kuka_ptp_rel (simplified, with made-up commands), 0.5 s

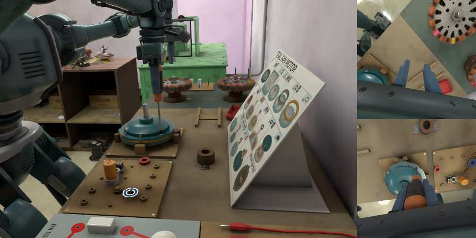R joints 122 10 -113 89 -58 77 64, 441 -2 186, 0 -1 -100, 8 -100 1, 29. L joints 99 70 -81 109 99 -106 -15, 405 343 195, 0 0 -100, 82 57 0, 30. Torso joints 333. Base. Camera 616 -747 386, -15 92 -36, 99 14 -5

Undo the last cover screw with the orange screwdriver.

R: PTP_REL {A1 -6.12, A2 2.34, A3 7.82, A4 0.33, A5 -7.03, A6 5.28, A7 -56.78}
R: GRIP(0.5)
L: PTP_REL {A1 -0.06, A2 0.00, A3 -0.03, A4 0.04, A5 -0.04, A6 0.07, A7 0.02}
